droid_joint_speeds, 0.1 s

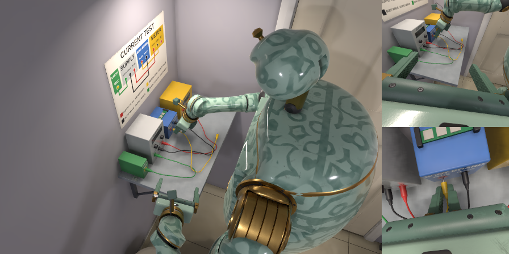R joints 13 38 -29 107 46 -84 59, 464 -283 49, 49 0 -87, 0 -100 0, 11. L joints 7 57 -45 133 -107 26 -62, 296 69 190, 27 -91 -32, -95 -21 -22, 110. Torso joints 439. Base. Camera 66 514 993, 26 -64 -72, -93 -38 0

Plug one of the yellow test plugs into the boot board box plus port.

[-0.01, 0.01, 0.01, 0.01, 0.00, 0.01, 0.00, 1.00, 0.00, 0.00, 0.00, 0.01, -0.03, 0.00, 0.03, 0.00, 0.000, 0.000, 0.000, 0.00]
